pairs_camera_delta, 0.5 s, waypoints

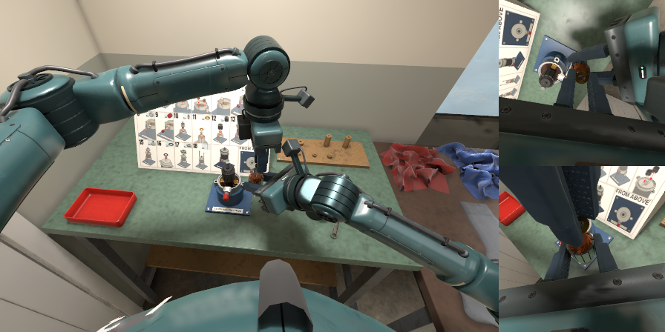R 14 36 540, -59 -8 81, 72 -51 48, 34. L 24 -8 495, 0 70 72, 15 71 -69, 18. Base. Head 6 46. Camera 1398, 0 -70 -72

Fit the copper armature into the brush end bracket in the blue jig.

R: position x=+0 y=+0 z=-1 rotation rx=+0.1 ry=+0.0 rz=+0.0 grip=-34 | L: position x=-8 y=+9 z=+8 rotation rx=-0.5 ry=+0.4 rz=-0.3 grip=-18 | head pan=+0.0 tilt=-0.2
